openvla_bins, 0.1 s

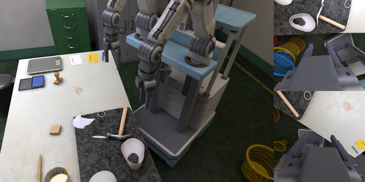R -129 -146 1031, -5 75 66, -72 -49 49, 80. L 32 47 818, -5 75 66, -36 -63 68, 44. Camera 815, 5 -75 -66

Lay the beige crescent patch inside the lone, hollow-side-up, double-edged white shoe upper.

128 128 128 128 128 128 255 112 136 133 128 135 132 116
